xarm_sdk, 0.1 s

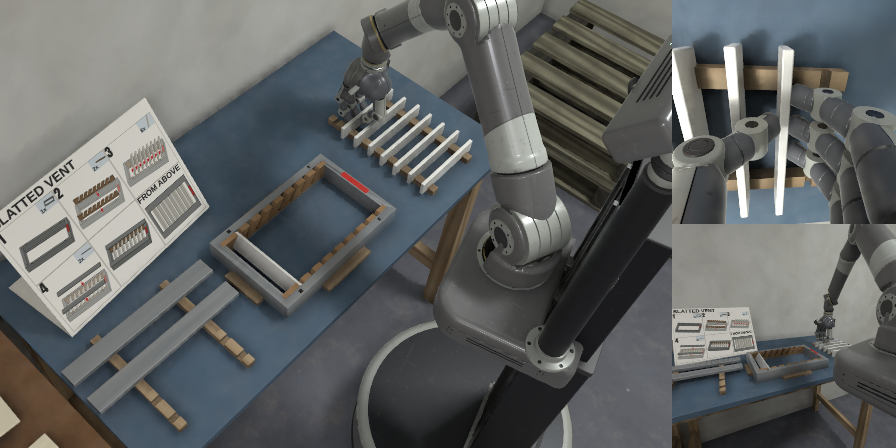R 545 -341 48, 10 -3 -99, 96 -25 10, 3, tips 0 -14 175, 30 11 178, 0 12 177, -30 12 178. Camera 76 880 1392, 22 -54 -81, -89 -46 6
arm.set_servo_cartesian([544.9, -341.0, 47.9, 174.1, 0.0, 75.5])
arm.set_gripper_position(15)
arm.move_thumb(0.0, -14.2, 175.3)
arm.move_index(30.3, 11.5, 178.2)
arm.move_middle(0.0, 11.8, 177.4)
arm.move_ring(-30.3, 11.8, 177.9)

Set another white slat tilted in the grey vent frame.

arm.set_servo_cartesian([545.0, -341.1, 51.7, 174.0, 0.0, 75.5])
arm.set_gripper_position(0)
arm.move_thumb(0.0, 14.3, 159.1)
arm.move_index(30.3, -6.3, 170.4)
arm.move_middle(0.0, -1.8, 171.0)
arm.move_ring(-30.3, -4.1, 171.2)
